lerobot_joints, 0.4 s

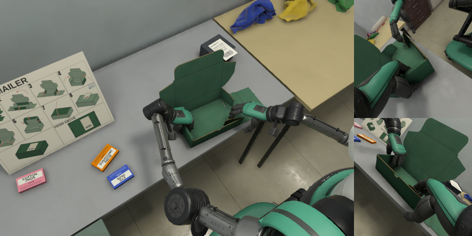R joints 10 29 -30 121 19 -57 25, 454 -60 842, 16 24 -96, 92 32 23, 61, tips 15 9 124, 21 85 125, 4 84 126, -12 85 122, -28 87 109. L joints 56 24 -42 58 81 -85 -82, 550 141 818, 0 1 -100, 14 99 1, 3, tips 16 -40 122, 23 -58 124, 4 -57 124, -12 -56 122, -27 -57 110. Torso joints 268. Base. Camera 124 456 1777, 44 -29 -85, -52 -85 2
{"right_j1.pos": 9.7, "right_j2.pos": 29.3, "right_j3.pos": -29.5, "right_j4.pos": 121.1, "right_j5.pos": 18.7, "right_j6.pos": -56.9, "right_j7.pos": 24.9, "right_grip.pos": 63, "right_thumb_x.pos": 15.0, "right_thumb_y.pos": 9.0, "right_thumb_z.pos": 124.4, "right_index_x.pos": 21.1, "right_index_y.pos": 84.8, "right_index_z.pos": 125.4, "right_middle_x.pos": 3.7, "right_middle_y.pos": 84.3, "right_middle_z.pos": 125.7, "right_ring_x.pos": -12.3, "right_ring_y.pos": 84.7, "right_ring_z.pos": 121.8, "right_little_x.pos": -27.8, "right_little_y.pos": 86.9, "right_little_z.pos": 108.8, "left_j1.pos": 55.6, "left_j2.pos": 23.6, "left_j3.pos": -42.2, "left_j4.pos": 57.7, "left_j5.pos": 80.6, "left_j6.pos": -85.3, "left_j7.pos": -81.6, "left_grip.pos": 3, "left_thumb_x.pos": 16.4, "left_thumb_y.pos": -39.7, "left_thumb_z.pos": 121.9, "left_index_x.pos": 22.5, "left_index_y.pos": -58.1, "left_index_z.pos": 124.4, "left_middle_x.pos": 4.4, "left_middle_y.pos": -57.4, "left_middle_z.pos": 123.9, "left_ring_x.pos": -12.4, "left_ring_y.pos": -56.2, "left_ring_z.pos": 121.6, "left_little_x.pos": -27.0, "left_little_y.pos": -57.2, "left_little_z.pos": 109.6, "t1.pos": 268.2, "forward.pos": 0.0, "left.pos": 0.0, "turn_left.pos": 0.0}

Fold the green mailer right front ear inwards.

{"right_j1.pos": 11.0, "right_j2.pos": 34.4, "right_j3.pos": -25.3, "right_j4.pos": 118.4, "right_j5.pos": 27.8, "right_j6.pos": -54.0, "right_j7.pos": 21.4, "right_grip.pos": 63, "right_thumb_x.pos": 15.0, "right_thumb_y.pos": 9.1, "right_thumb_z.pos": 124.4, "right_index_x.pos": 21.1, "right_index_y.pos": 83.3, "right_index_z.pos": 125.4, "right_middle_x.pos": 3.5, "right_middle_y.pos": 83.9, "right_middle_z.pos": 125.8, "right_ring_x.pos": -12.3, "right_ring_y.pos": 84.8, "right_ring_z.pos": 121.8, "right_little_x.pos": -27.9, "right_little_y.pos": 86.9, "right_little_z.pos": 108.7, "left_j1.pos": 55.5, "left_j2.pos": 22.6, "left_j3.pos": -42.7, "left_j4.pos": 55.0, "left_j5.pos": 80.0, "left_j6.pos": -84.4, "left_j7.pos": -82.9, "left_grip.pos": 0, "left_thumb_x.pos": 19.5, "left_thumb_y.pos": -66.8, "left_thumb_z.pos": 108.4, "left_index_x.pos": 20.5, "left_index_y.pos": -42.4, "left_index_z.pos": 118.2, "left_middle_x.pos": 4.6, "left_middle_y.pos": -50.6, "left_middle_z.pos": 121.5, "left_ring_x.pos": -12.4, "left_ring_y.pos": -52.2, "left_ring_z.pos": 120.1, "left_little_x.pos": -27.0, "left_little_y.pos": -57.5, "left_little_z.pos": 109.6, "t1.pos": 267.4, "forward.pos": 0.0, "left.pos": 0.1, "turn_left.pos": 0.0}
